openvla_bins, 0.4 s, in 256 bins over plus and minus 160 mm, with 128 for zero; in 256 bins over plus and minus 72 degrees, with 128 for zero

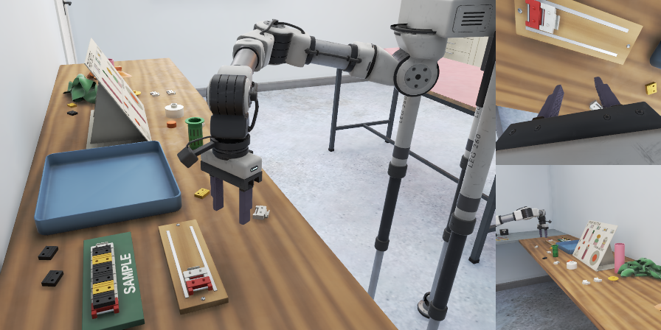R -32 85 770, -1 90 44, -74 -30 60, 59. Base. Camera 501, 0 -90 -44

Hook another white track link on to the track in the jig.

157 104 176 127 184 156 137 128 128 128
